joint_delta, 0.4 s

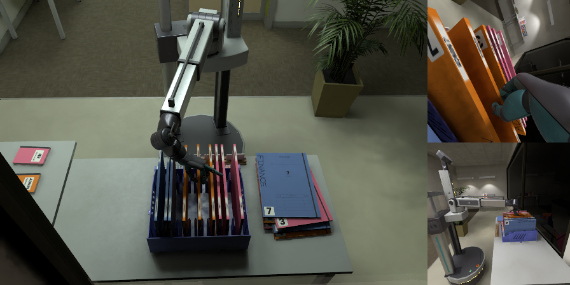R joints 25 88 262 -137 84 53, 795 -211 248, 44 -3 -90, 1 100 -2, 9, tips 18 46 121, 22 69 124, 4 71 125, -18 142 93, -27 76 107. Torso joints 713. Base. Camera 1532 -363 1359, -62 18 -76, 24 97 3

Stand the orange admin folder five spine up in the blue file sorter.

R500500500500500499497t498501497i501502500m500496501r500500500l500500500 B500500500
